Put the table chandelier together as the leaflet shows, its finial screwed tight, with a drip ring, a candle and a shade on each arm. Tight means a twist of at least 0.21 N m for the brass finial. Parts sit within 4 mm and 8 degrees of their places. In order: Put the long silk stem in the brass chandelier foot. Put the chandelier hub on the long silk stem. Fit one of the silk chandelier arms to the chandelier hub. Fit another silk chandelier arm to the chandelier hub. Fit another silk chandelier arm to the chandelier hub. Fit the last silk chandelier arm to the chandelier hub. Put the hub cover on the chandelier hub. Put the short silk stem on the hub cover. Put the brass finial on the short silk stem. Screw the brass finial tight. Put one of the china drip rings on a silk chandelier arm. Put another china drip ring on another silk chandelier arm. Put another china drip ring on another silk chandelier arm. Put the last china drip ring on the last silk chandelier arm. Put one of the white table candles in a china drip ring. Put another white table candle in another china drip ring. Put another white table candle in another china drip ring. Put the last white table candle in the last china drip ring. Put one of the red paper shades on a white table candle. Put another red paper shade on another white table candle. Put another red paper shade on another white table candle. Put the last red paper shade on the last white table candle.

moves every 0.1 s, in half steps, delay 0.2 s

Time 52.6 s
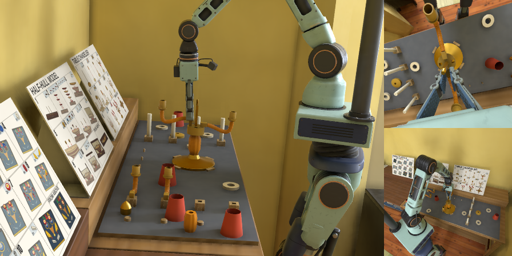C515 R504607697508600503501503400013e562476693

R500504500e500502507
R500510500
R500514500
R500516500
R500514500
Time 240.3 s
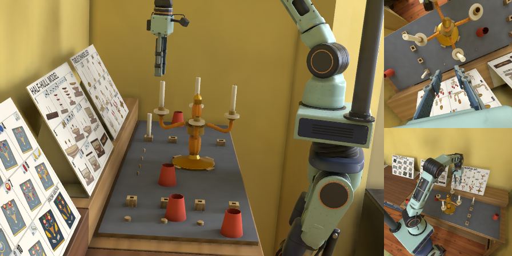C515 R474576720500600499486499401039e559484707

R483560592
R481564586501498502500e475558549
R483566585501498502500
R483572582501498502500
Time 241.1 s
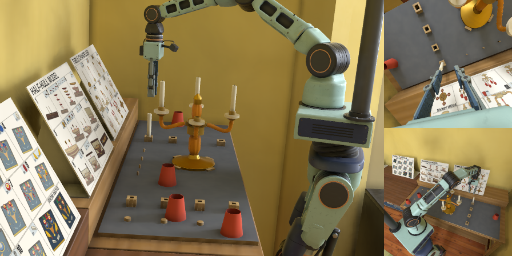C515 R467603754501600499489499401039e545513725

R495536510
R497516502
R500504500500500500500
hold
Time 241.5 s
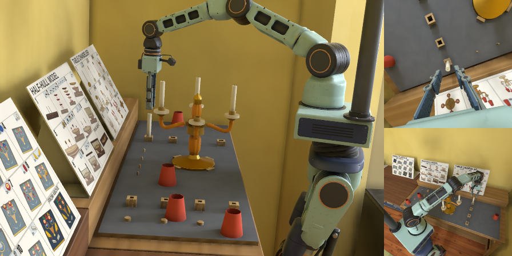C515 R465614759500600500490500401039e543519727

hold
hold
R500514500
R500530500
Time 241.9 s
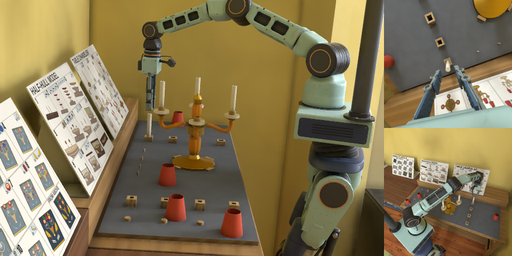C515 R465614759500600500490500401039e543519727

R497546499
R497552499
R500548500
R500534500501500502500
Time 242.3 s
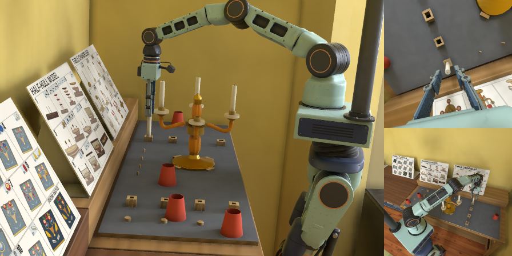C515 R465623759500600500490500401039e541524727

R500516500
R500504500
hold
R500500500500500500469
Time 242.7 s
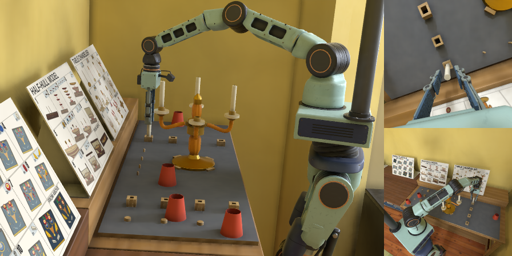C515 R465627759500600500490500401039e541525728

hold
hold
hold
hold
hold
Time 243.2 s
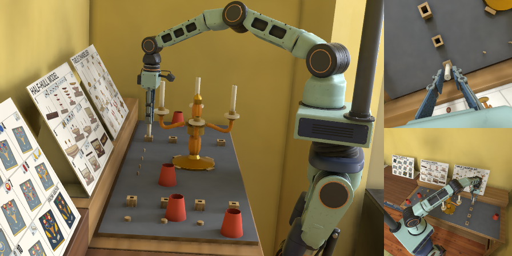C515 R465627759500600500490500401016e541525728

hold
hold
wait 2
R500486500
R500472500
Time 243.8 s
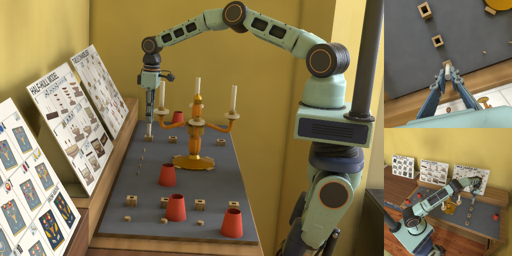C515 R465627759500600500490500401014e541525728

R502460499
R505456492
R512452474
R523450450
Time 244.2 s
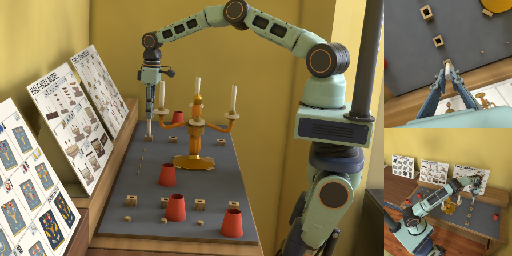C515 R465621759499600500490500401014e543520727

R531446430499498498500e535420480
R538444419499496498500
R541444412499496498500
R543448411499496498500
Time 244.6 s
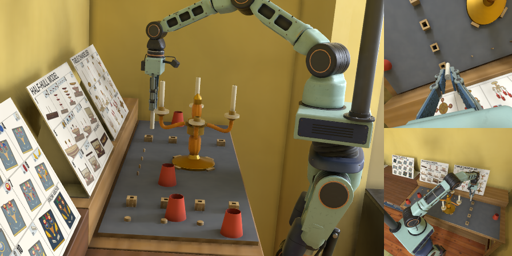C515 R471610747499600501491501400014e550502722

R542450409497496499500
R542450409496496498500
R542450409498496497500
R539452409499496498500
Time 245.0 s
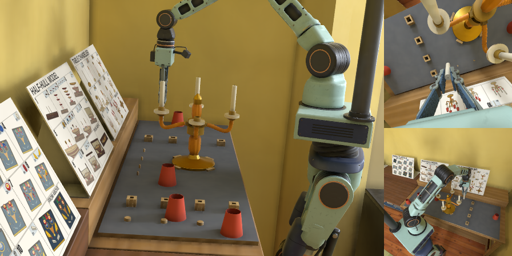C515 R481598728499600501494500400014e560486712

R539454406499496498500
R542454406499496498500
R542456406496496498500
R542456406496496498500
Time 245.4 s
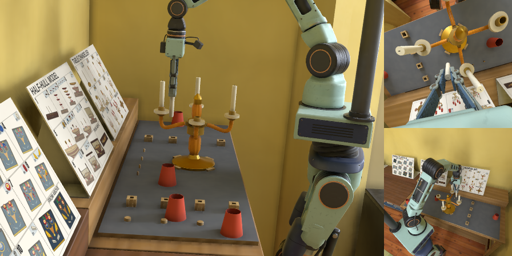C515 R490588708499600501497501400014e569474701

R542458406499496498500
R542460406499496498500
R540466410499496498500
R535474418
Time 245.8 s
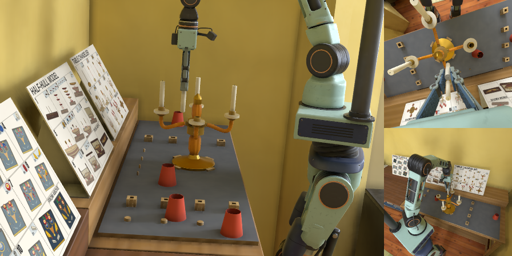C515 R500578687499600500500500400014e580467689

R524488442
R514500467
R505504485
hold
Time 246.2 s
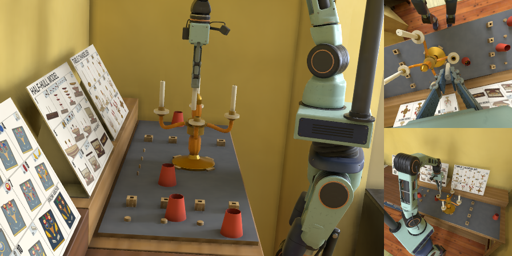C515 R508574672500600500501500400014e586464683

R500500500
hold
hold
hold
R505502492
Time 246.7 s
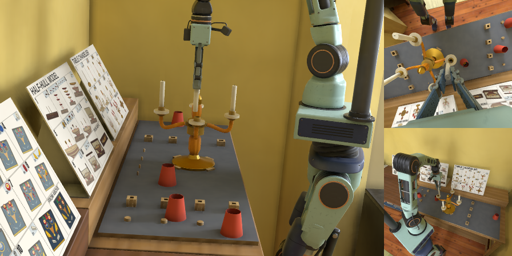C515 R508574671500600500501500400014e585464683

R507506486
R508508483
R506508484498498501500
R502508489
R502508496
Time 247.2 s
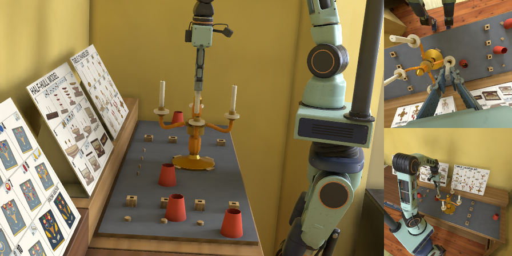C515 R510576668500600500501500400014e586464682

R500510500
R500510500
R500510500
R500508500
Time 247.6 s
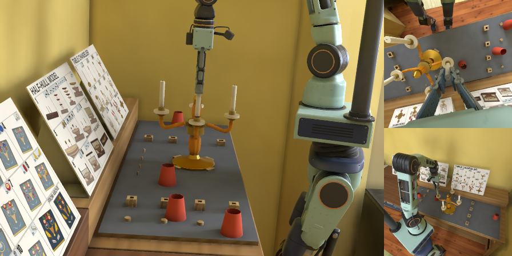C515 R510578668500600499502499400014e585464683

hold
hold
R500500500
hold
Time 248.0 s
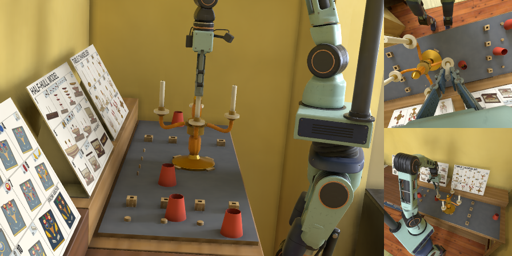C515 R510579668500600499502499400014e585464683

hold
R500506500
R500512500
R500516500
R500516500
R500516500e492504510
R500514500e492504510
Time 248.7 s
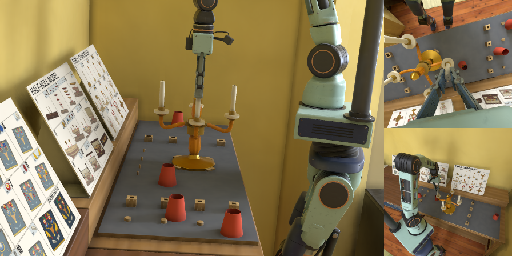C515 R510582667500600499502499400014e583465684

Re496502505
hold
hold
R500502500500500500517
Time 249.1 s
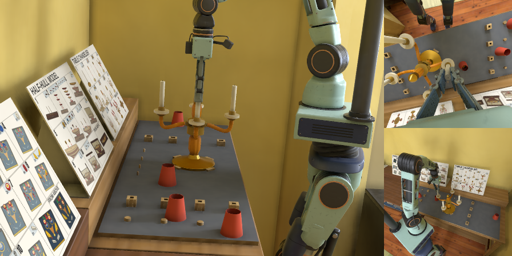C515 R510584668500600499502499400014e582466685

hold
hold
hold
hold
